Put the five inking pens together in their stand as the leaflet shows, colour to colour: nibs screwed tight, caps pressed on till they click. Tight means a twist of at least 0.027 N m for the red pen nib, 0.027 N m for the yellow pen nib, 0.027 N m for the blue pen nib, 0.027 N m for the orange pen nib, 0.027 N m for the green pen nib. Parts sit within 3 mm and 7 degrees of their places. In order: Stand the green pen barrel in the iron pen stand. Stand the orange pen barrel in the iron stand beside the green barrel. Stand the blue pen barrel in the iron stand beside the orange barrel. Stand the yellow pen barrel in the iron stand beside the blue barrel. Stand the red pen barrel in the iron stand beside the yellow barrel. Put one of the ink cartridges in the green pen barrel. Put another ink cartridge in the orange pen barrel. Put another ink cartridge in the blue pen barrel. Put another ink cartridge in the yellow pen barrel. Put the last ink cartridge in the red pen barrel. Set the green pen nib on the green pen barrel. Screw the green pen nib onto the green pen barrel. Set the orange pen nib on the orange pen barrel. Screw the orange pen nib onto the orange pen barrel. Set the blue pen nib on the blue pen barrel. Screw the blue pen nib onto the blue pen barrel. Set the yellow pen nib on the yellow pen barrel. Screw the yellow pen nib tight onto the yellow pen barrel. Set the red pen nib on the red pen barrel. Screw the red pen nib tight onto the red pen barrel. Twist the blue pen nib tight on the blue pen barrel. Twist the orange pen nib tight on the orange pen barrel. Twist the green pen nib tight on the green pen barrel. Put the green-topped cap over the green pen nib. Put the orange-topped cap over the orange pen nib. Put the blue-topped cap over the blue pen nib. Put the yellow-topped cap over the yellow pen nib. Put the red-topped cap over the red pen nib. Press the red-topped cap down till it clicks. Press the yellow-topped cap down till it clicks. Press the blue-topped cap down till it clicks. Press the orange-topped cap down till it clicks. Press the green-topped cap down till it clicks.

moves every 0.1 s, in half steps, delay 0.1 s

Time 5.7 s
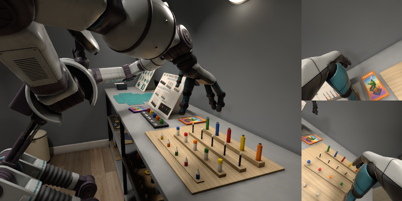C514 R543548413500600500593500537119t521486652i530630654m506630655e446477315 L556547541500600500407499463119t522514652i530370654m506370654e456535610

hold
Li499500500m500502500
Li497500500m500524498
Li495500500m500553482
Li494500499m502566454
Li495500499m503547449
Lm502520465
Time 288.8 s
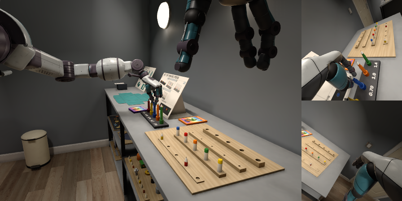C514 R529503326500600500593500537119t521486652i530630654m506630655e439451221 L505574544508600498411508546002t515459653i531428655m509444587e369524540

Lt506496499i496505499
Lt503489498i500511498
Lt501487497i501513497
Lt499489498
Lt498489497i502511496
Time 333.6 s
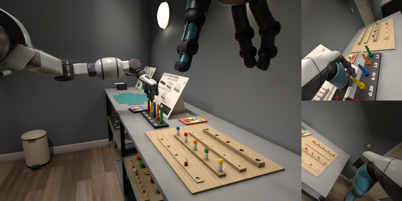C514 R528503326500600500593500537119t521486652i530630654m506630655e439451221 L500574559509600498411509545000t510452652i535434654m509445588e367523541

Lt505507500i495493500
Lt511508500i490493500
Lt512506500i489495500
Lt509500500i493500500
Lt504493499i497507499
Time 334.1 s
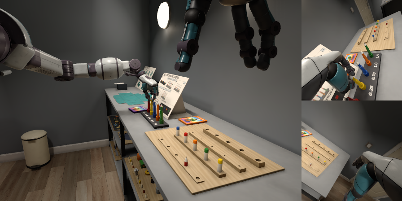C514 R529503326500600500593500537119t521486652i530630654m506630655e439451221 L500574559509600498411509545005t521461652i526425654m509445588e367523540

Lt502488498i501512498
Lt499488497i502512497
hold
Lt498490497i502511496
L500502500t498489497i503511496
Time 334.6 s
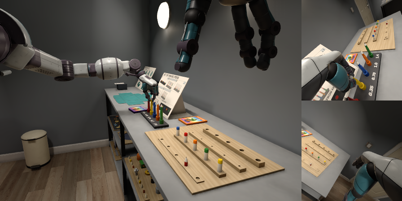C514 R529503326500600500593500537119t521486652i530630654m506630655e439451221 L500574559509600498411509545000t522456652i525430654m509445588e367523540

Lt498488497i504511496
Lt498487497i504512496
Li503512497
Lt500487498i502513497
Lt502487498
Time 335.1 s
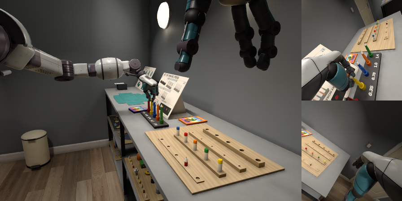C514 R528503326500600500593500537119t521486652i530630654m506630655e439451221 L500575559509600498411509545000t514454652i531432654m509445588e367524540

Lt498497500i503502499
Lt497499500i504500500
Lt496501500i505498500
Lt498503500i502497500
Lt503506500i497494500
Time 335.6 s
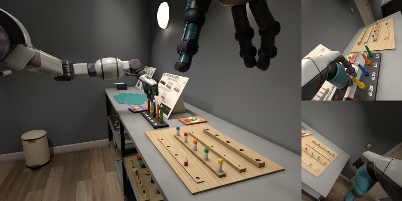C514 R529503327500600500593500537119t521486652i530630654m506630655e439451221 L500575559509600498411509545000t509452652i537433654m509445588e367524540

Lt509508500i491493500
Lt513507500i489494500
Lt510503500i491498500
Lt506496499i496504499
Lt502490498i500510498
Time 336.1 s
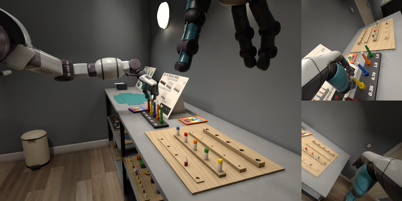C514 R529503326500600500593500537119t521486652i530630654m506630655e439451221 L500575559509600498411509545005t522460652i524426654m509445588e367524540

Lt502487497i502512497
Lt499489497i502511497
hold
Lt498489497i503511496
Lt498489497
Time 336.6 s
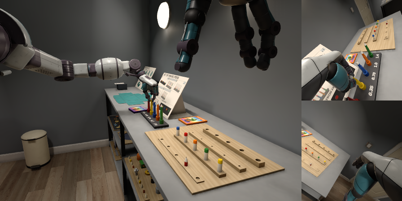C514 R529503326500600500593500537119t521486652i530630654m506630655e439451221 L500575559509600498411509545000t522456652i525430654m509445588e367524540

Lt498488497i504512496
Lt498487498
Lt499486498i503512497
Lt500486498i502512497
Li501512497
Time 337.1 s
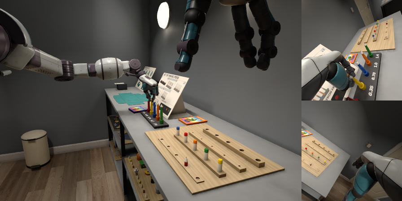C514 R528503326500600500593500537119t521486652i530630654m506630655e439451221 L500575559509600498411509545000t514453653i531432654m509445588e367524540

Lt497499500i502501500
Lt496502500i504498500
hold
Lt500505500i500495500
Lt507507500i494493500
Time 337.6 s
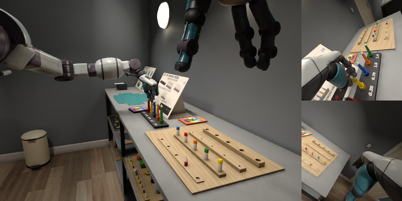C514 R529503326500600500593500537119t521486652i530630654m506630655e439451221 L500575559509600498411509545000t509453653i537433654m509445588e367524540

Lt511508500i489493500
Lt512505500i490495500
Lt507499499i494502499
Lt504492498i499508498
Lt502488497i501513497
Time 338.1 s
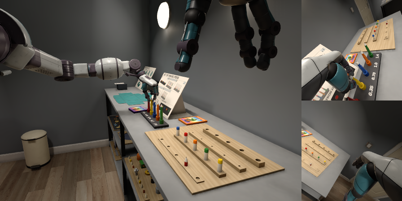C514 R529503326500600500593500537119t521486652i530630654m506630655e439451221 L500575559509600498411509545003t522459652i524427654m509445588e367524540

Lt499489497i502512497
hold
Lt498489498
Li503511497
Lt498488497i504511496
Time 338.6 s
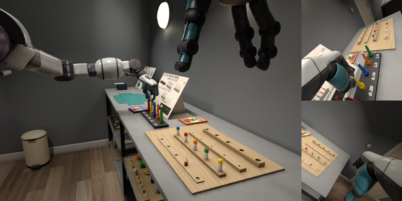C514 R529503326500600500593500537119t521486652i530630654m506630655e439451221 L500575559509600498411509545000t520456652i525430654m509445588e367524540

Lt498487497i504512496
Li503512496
Lt500486498i502512497
Li501512497
Lt498497500i503502500
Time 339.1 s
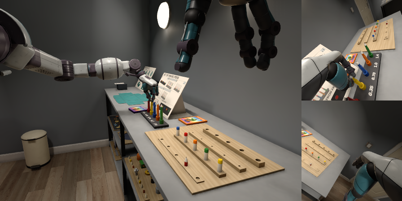C514 R528503326500600500593500537119t521486652i530630654m506630655e439451221 L500575559509600498411509545000t513452653i532434654m509445588e367523540

Lt497500500i504499500
Lt496502500i505498500
Lt498503500i501496500
Lt504507500i496494500
L500500500t510508500i490493500
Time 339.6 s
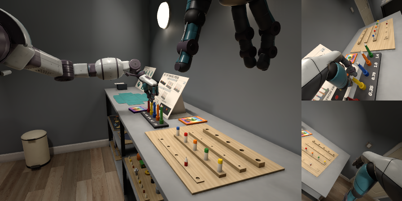C514 R529503327500600500593500537119t521486652i530630654m506630655e439451221 L500575559509600498411509545000t509454653i536431654m509445588e367524540

Lt513506500i489494500
Lt509502499i492499499
Lt505495498i497506498
Lt502489498i500511498
Lt502488498i502512498
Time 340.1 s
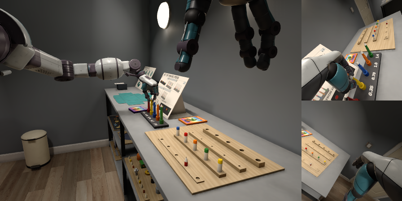C514 R529503326500600500593500537119t521486652i530630654m506630655e439451221 L500575559509600498411509545001t523458652i524429653m509445588e367524540

Lt499489498
Lt498490497i502511496
Lt498489497i503511496
Lt498489497
Lt498488497i504511496
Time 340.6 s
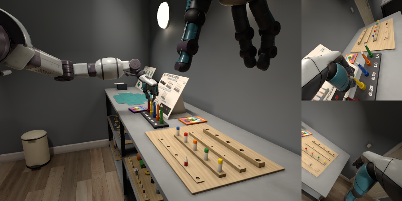C514 R529503326500600500593500537119t521486652i530630654m506630655e439451221 L500575559509600498411509545000t520456652i526430654m509445588e367524540

Lt498487497i503512496
Lt499487498i503512497
Lt501487498i501512497
Lt503488498i500512497
Lt497499500i503501500
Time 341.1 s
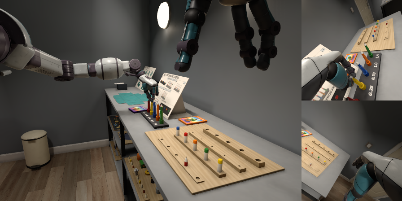C514 R528503326500600500593500537119t521486652i530630654m506630655e439451221 L500575559509600498411509545000t512452653i532434654m509445588e367524540

Lt495501500i505498500
Lt497503500i504496500
Lt502505500i499494500
Lt508508500i492493500
Lt512507500i488494500
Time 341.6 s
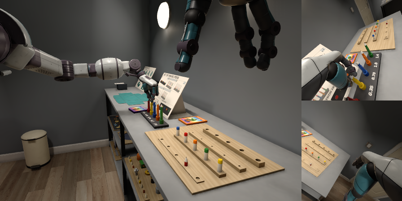C514 R529503327500600500593500537119t521486652i530630654m506630655e439451221 L500575559509600498411509545000t510455653i535430654m509445588e367524540

Lt511504500
Lt507498499i496503499
Lt504491498i500509498
Lt502487497i501512497
Lt498489497i501511497
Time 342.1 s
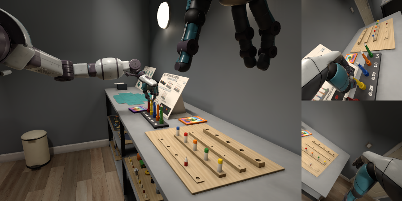C514 R529503326500600500593500537119t521486652i530630654m506630655e439451221 L500575559509600498411509545000t523457652i525429654m509445588e367524540

hold
Lt498490497i503511496
Lt499489497
Lt498488498i504511497
Lt499487498i504511497
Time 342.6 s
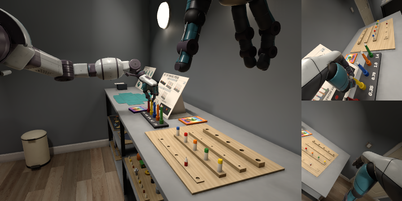C514 R529503326500600500593500537119t521486652i530630654m506630655e439451221 L500575559509600498411509545000t519456652i526430654m509445588e367524540

Lt499486498i503512497
Li502513496
Lt502487497
Lt497498500i502502500
Lt496501500i504499500
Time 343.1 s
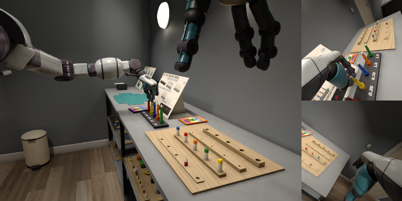C514 R528503326500600500593500537119t521486652i530630654m506630655e439451221 L500575559509600498411509545000t512451652i533434654m509445588e367524540

Lt496502500i504498500
L500502500t500504500i501496500
Lt505507500i495493500
Lt511508500i490493500
Lt512506500i489495500
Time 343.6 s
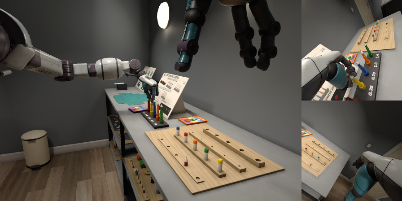C514 R529503327500600500593500537119t521486652i530630654m506630655e439451221 L500575559509600498411509545000t512457653i533429654m509445588e367524540

Lt508500499i493500499
Lt505493498i498507498
Lt502488498i501512498
Lt499489498i502512498
hold
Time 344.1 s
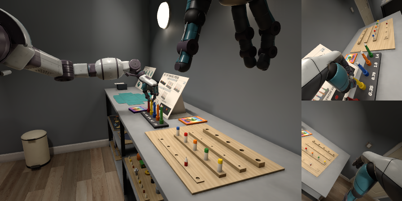C514 R529503326500600500593500537119t521486652i530630654m506630655e439451221 L500575559509600498411509545000t523457652i524430654m509445588e367524540

Lt498489497
Li503511496
Lt499488497i504511496
Lt499487497
Lt499486497i503512496
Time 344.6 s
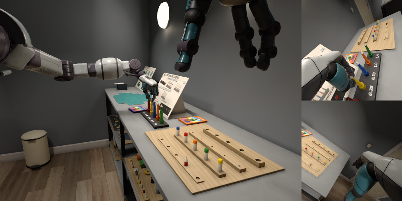C514 R529503326500600500593500537119t521486652i530630654m506630655e439451221 L500575559509600498411509545000t518456652i528431654m509445588e367524540

hold
Lt501487498i501512497
Lt498497500i503503500
Lt496499500i504501500
Lt495501500i505499500
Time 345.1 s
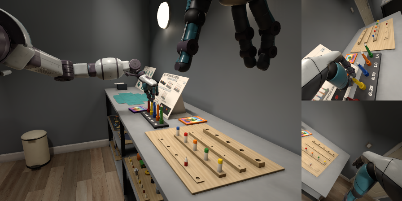C514 R528503326500600500593500537119t521486652i530630654m506630655e439451221 L500575559509600498411509545000t511452653i534434655m509445588e367524540

Lt498502500i503497500
Lt503506500i497494500
Lt509508500i491492500
Lt512507500i488494500
Lt510503499i491498499
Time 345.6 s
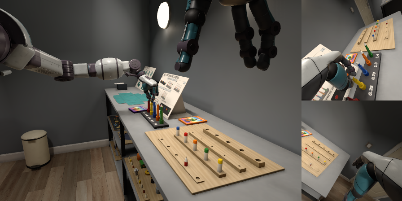C514 R529503326500600500593500537119t521486652i530630654m506630655e439451221 L500575559509600498411509545002t515458653i530427655m509445588e367524540

Lt506496499i496504499
Lt503490498i500510498
Lt502487498i502512498
Lt499490497i502511497
Lt498490497
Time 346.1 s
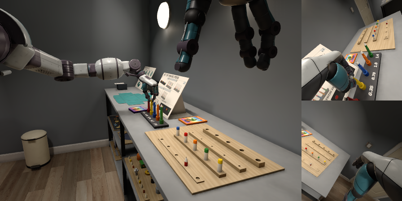C514 R529503326500600500593500537119t521486652i530630654m506630655e439451221 L500575559509600498411509545000t523456652i524429654m509445588e367524540

L500502500t498489497i502511496
Li503511496
Lt499488497i504511496
Lt499487498i504512497
Lt499487498i503512497
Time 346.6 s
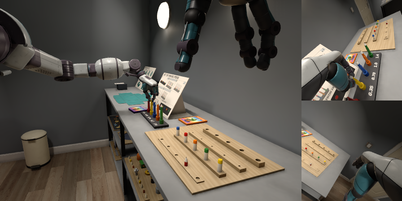C514 R528503326500600500593500537119t521486652i530630654m506630655e439451221 L500575559509600498411509545000t517455652i528431654m509445588e367524540

Lt501487498i502512497
Lt502487497i501512496
Lt497498499i503502499
Lt495501500i504499500
Lt497503500i504497500
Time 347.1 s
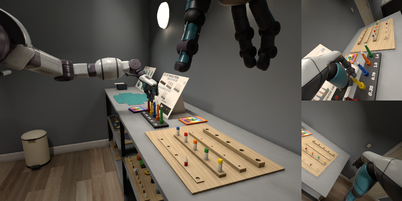C514 R528503326500600500593500537119t521486652i530630654m506630655e439451221 L500575559509600498411509545000t511451652i534435654m509445588e367524540

Lt501505500i500495500
Lt507507500i494493500
Lt512507500i489493500
Lt511505500i489495500
Lt507499499i494501499
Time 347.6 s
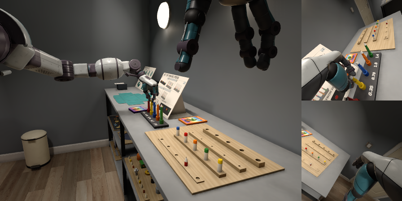C514 R529503326500600500593500537119t521486652i530630654m506630655e439451221 L500575559509600498411509545003t518459652i528426654m509445588e367524540

Lt504492498i499508498
Lt502488498i501512498
Lt499489498i502512498
hold
Lt498490497
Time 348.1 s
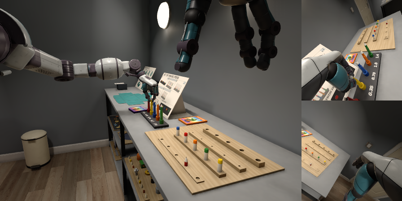C514 R529503326500600500593500537119t521486652i530630654m506630655e439451221 L500575559509600498411509545000t522456652i525430654m509445588e367524540

Lt499489497i503511496
Lt498488497
Lt499487497i504511496
Lt499486497i503512496
Li502512497
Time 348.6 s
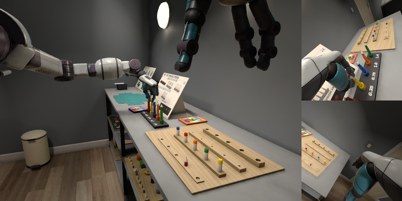C514 R528503326500600500593500537119t521486652i530630654m506630655e439451221 L500575559509600498411509545000t516455652i529431654m509445588e367524540

Lt502487498i501512497
Lt498498500i503502500
Lt496500500i504500499
Lt495501500i504498500
Lt498503500i502496500
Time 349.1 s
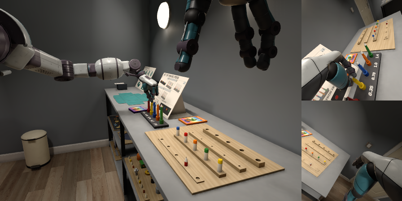C514 R528503326500600500593500537119t521486652i530630654m506630655e439451221 L500575559509600498411509545000t510452652i535434654m509445588e367524540

Lt504506500i496494500
Lt510508500i490493500
Lt512506500i488494500
Lt509502500i492499500
Lt505495499i497506499
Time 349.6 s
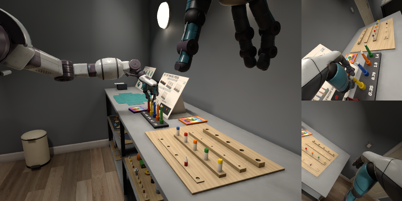C514 R528503326500600500593500537119t521486652i530630654m506630655e439451221 L500575559509600498411509545005t520460653i525425654m509445588e367524540

Lt503489498i501511498
Lt502487497i502512497
Lt499489497i502511497
Lt498490497
Lt498489497i503511496
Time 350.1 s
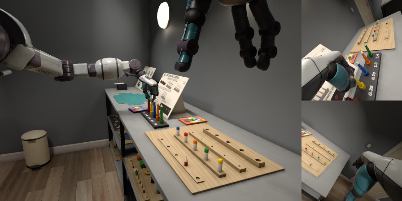C514 R529503326500600500593500537119t521486652i530630654m506630655e439451221 L500575559509600498411509545000t521456652i525430654m509445588e367524540

Lt499488497i504511496
Lt499488497i504511496
Lt499487497i503512496
Lt500487498i502512497
Lt501487498i501512497
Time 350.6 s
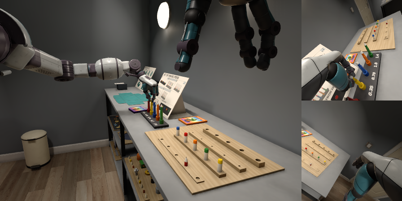C514 R529503327500600500593500537119t521486652i530630654m506630655e439451221 L500575559509600498411509545000t515454652i531432654m509445588e367524540

hold
Lt497499500i503501500
Lt495501500i505498500
Lt497502500
Lt501505500i499495500
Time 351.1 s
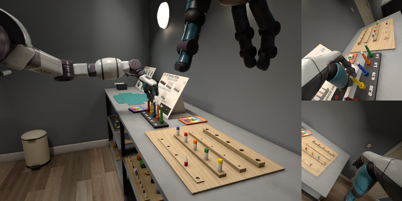C514 R529503326500600500593500537119t521486652i530630654m506630655e439451221 L500575559509600498411509545000t509452653i536433655m509445588e367524540

Lt508508500i492493500
Lt512508500i488493500
Lt511504499i490497499
Lt506498499i495503499
L500502500t503491498i500509498
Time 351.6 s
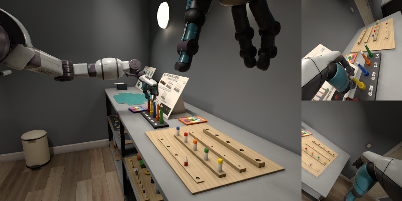C514 R529503326500600500593500537119t521486652i530630654m506630655e439451221 L500575559509600498411509545004t522460652i525426654m509445588e367524540

Lt502487498i502512498
Lt499489498i502511498
Li502511497
Lt498490497
Lt499489497i503511496
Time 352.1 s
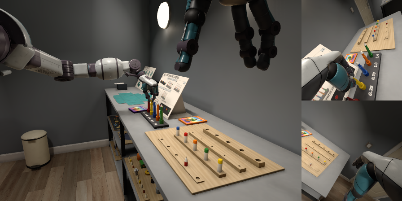C514 R528503326500600500593500537119t521486652i530630654m506630655e439451221 L500575559509600498411509545000t520456652i525430655m509445588e367524540

Lt499488497i504511496
Lt499487497i504511496
Lt500487497i503512496
Lt501487498
Lt502487498i500512497
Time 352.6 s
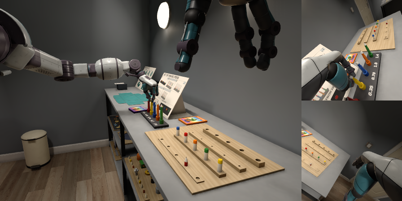C514 R528503326500600500593500537119t521486652i530630654m506630655e439451221 L500575559509600498411509545000t514453652i532433654m509445588e367524540

Lt497498500i502501500
Lt496501500i504499500
L502502500t496502500i504498500
Lt500504500i501496500
Lt505507500i495493500
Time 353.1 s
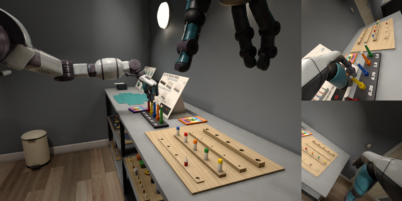C514 R529503327500600500593500537119t521486652i530630654m506630655e439451221 L500575559509600498411509545000t509453652i537433654m509445588e367524540

Lt511508500i490493500
Lt512506500i489494500
Lt508501499i493500499
Lt504493499i497507499
Lt502488498i501512498
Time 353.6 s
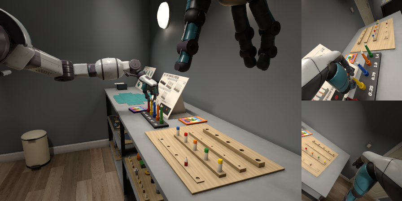C514 R528503326500600500593500537119t521486652i530630654m506630655e439451221 L500575559509600498411509545004t522460652i524426654m509445588e367524540

Lt499488498i502512498
Li502511497
Li502511496
Lt499489497i503511496
Lt498488497i504511496
